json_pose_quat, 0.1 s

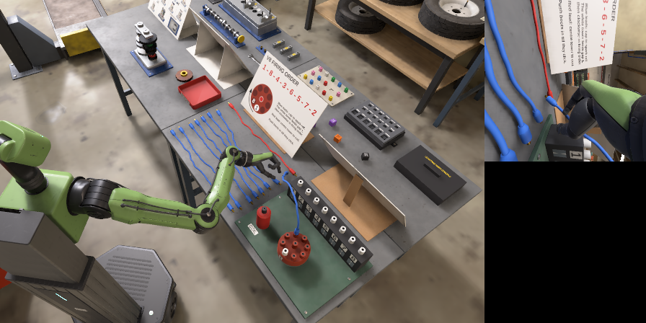R 412 -716 891, -36 -70 -62, 80 -57 17, 10, tips 15 29 124, 15 64 125, 6 44 74, -10 40 66. Base. Camera -418 -684 2113, 58 8 -81, 14 -99 0
{"arm": {"position": [0.412, -0.716, 0.891], "rotation": [0.265, 0.815, 0.381, -0.346], "gripper": 0.010, "thumb": [0.015, 0.029, 0.124], "index": [0.015, 0.064, 0.125], "middle": [0.006, 0.044, 0.074], "ring": [-0.010, 0.040, 0.066]}, "base": [0.000, 0.000, 0.000]}

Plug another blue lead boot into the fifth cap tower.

{"arm": {"position": [0.418, -0.707, 0.895], "rotation": [0.208, 0.799, 0.407, -0.390], "gripper": 0.012, "thumb": [0.015, 0.027, 0.124], "index": [0.015, 0.066, 0.125], "ring": [-0.010, 0.041, 0.066]}}
